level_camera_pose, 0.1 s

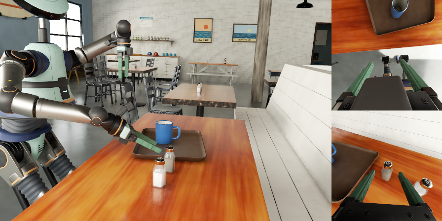R -25 344 1035, 85 49 21, 23 1 -97, 70. L -202 139 1498, 0 100 0, -19 0 -98, 80. Camera 439, 1 20 98, 100 -3 0
R494586509585549521523501403070 L449535624500600500481500402080

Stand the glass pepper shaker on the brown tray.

R494587509
